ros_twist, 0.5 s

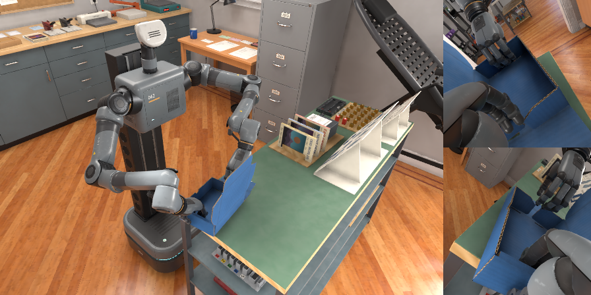R 568 -272 896, 0 0 -100, 5 100 0, 4, tips 16 39 122, 24 57 124, 6 61 123, -14 66 120. L 556 -13 920, -1 0 -100, -25 97 0, 45, tips 17 -16 123, 26 -78 125, 6 -78 124, -15 -78 121. Base. Camera 1149 -772 1786, -53 61 -59, 75 67 1

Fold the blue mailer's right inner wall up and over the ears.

right_twist: {linear: {x: 0.000, y: 0.000, z: -0.015}, angular: {x: 0.10, y: 0.02, z: 0.03}}
right_gripper: {position: 0.000}
right_thumb: {thumb_x: 0.000, thumb_y: 0.000, thumb_z: 0.000}
right_index: {index_x: 0.000, index_y: 0.001, index_z: 0.002}
right_middle: {middle_x: 0.000, middle_y: 0.000, middle_z: 0.000}
right_ring: {ring_x: 0.000, ring_y: -0.003, ring_z: -0.002}
left_twist: {linear: {x: -0.008, y: -0.002, z: 0.052}, angular: {x: -0.01, y: -0.01, z: 0.04}}
left_gripper: {position: 0.045}
left_thumb: {thumb_x: 0.000, thumb_y: 0.000, thumb_z: 0.000}
left_index: {index_x: 0.000, index_y: 0.000, index_z: 0.000}
left_middle: {middle_x: 0.000, middle_y: 0.000, middle_z: 0.000}
left_ring: {ring_x: 0.000, ring_y: 0.000, ring_z: 0.000}
cmd_vel: {linear: {x: 0.000, y: 0.000}, angular: {z: 0.000}}
